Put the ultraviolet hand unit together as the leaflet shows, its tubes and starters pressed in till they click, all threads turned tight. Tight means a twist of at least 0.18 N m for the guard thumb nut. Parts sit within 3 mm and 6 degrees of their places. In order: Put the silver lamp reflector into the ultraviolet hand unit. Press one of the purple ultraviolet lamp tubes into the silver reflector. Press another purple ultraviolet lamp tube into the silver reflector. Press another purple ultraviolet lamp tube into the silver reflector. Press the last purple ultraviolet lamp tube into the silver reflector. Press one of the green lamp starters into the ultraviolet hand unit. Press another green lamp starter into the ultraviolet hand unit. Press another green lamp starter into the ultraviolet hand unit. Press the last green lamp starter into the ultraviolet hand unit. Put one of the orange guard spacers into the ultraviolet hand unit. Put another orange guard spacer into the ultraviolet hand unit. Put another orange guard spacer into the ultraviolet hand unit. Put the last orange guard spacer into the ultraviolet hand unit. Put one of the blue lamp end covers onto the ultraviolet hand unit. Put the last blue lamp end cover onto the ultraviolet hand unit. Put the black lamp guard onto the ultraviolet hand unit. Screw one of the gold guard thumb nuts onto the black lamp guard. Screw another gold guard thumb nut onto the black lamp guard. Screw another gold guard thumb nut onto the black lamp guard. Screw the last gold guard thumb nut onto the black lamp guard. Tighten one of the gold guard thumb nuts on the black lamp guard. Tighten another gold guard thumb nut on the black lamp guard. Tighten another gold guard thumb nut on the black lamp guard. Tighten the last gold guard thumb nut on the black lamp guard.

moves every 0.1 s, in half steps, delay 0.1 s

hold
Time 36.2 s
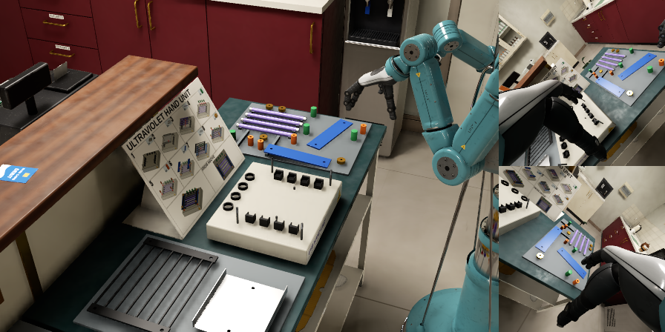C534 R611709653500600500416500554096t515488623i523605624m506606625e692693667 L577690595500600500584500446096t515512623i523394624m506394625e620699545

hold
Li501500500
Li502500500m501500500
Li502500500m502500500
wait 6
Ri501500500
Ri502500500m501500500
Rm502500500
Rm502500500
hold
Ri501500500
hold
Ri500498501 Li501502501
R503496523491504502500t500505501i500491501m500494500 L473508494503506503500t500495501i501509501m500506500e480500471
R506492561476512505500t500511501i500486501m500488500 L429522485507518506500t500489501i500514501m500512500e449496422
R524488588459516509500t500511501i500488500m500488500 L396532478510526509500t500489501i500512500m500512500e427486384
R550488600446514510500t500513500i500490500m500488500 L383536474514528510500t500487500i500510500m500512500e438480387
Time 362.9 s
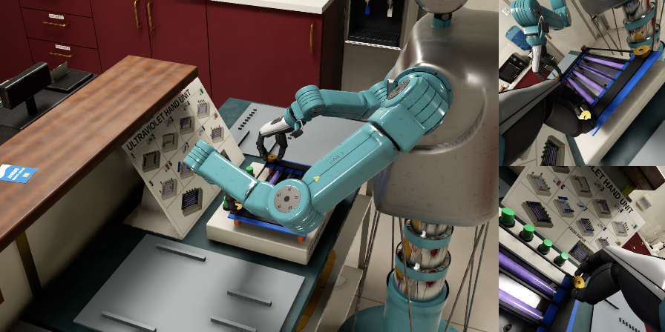C534 R514737614500600501408500540022t512529624i524566626m506566625e596708639 L489737556500600499451499413021t521470625i524435625m506434625e520685488

R502500500498408500500t503501500i500497500m500496500 L502502499502408500500t494500500i500500501m500499501
R500500502498448501500t504508499i499496500m500497500 L502502500502448500500t495491498i500504499m500503499
R500502500498500501500t505520494i498490497m500491497 L500502500500500500500t497480494i499510497m500509497
R500502498498554500500t504531488i498486495m499487494 L498500500500554500500t501473490i498513496m500512495
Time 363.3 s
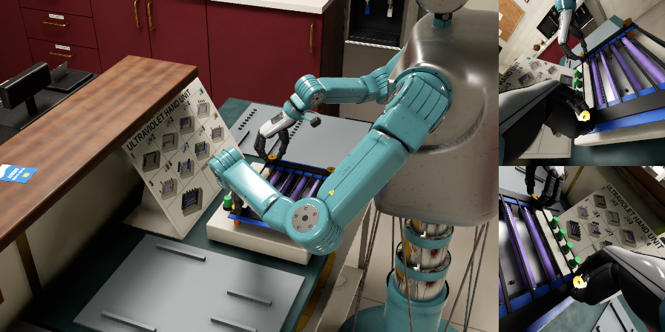C534 R514737614500600500400500491020t514530624i524565625m506566625e599702654 L489737556500600499499499400020t517469624i524435625m506434625e528688475

R499502498500590500500t503527490i498488496m499488495e485530425 L498500501500592500500t501474490m500512496
R498500500500604500500t504523492i499490497m499489496 L498500501500608498500t499475490
R500500502500592500500t505514496i499495499m500493498 L500498502500594498500t496486495i499507498m500506498
R500500502502552500500t504502500i499500500m501499500 L501498502500554498500t496499500i500501500m500500499
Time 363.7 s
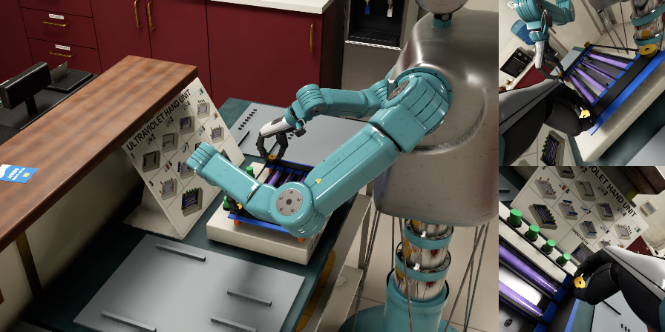C534 R514737613500600499413500550016t508533623i525563625m506566625e597707641 L488737556500600500442500419015t524466623i523436625m505436624e521686486

R501498504502500500500t504498500i499502500m501501500 L502498500500502500500t495502500i500499500m501498500
R501498504500446500500t504498500i499503500m500501500 L504496501498448500500t495503500i500499500m501497500
R501498504500412498500t503498500i499502500m500501500 L502498500500412500500i500498500m501498500
R500500502500394500500m500501500e519466601 L500500500500396500500m500499500
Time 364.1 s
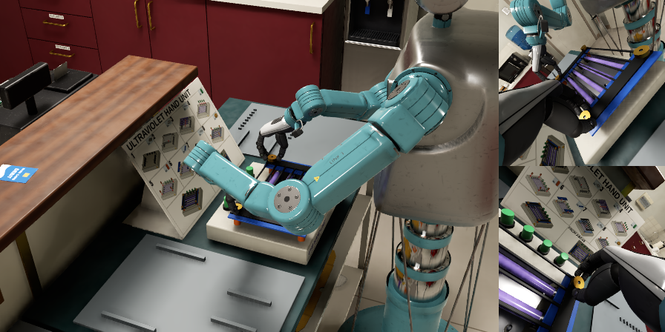C534 R514737614500600500409500541022t511530623i524566625m507568625e597708638 L489737556500600499451499413021t522470624i524434625m506433624e520685488

R500500500500404502500t504507499i499497500m500497499 L500500500502408500500t494502501i500501500m500498501
R500500500500446502500t505519495i499491498m499491497 L501500502502450500500t496492498i500505499m500503499
R500500500498498500500t505530489i498486496m499486495 L500500500500502500500t498479493i499511497m500510497
R499500498498552500500t504529488i498485495m499487495 L498502500500554500500t502467486i498516495m500516494
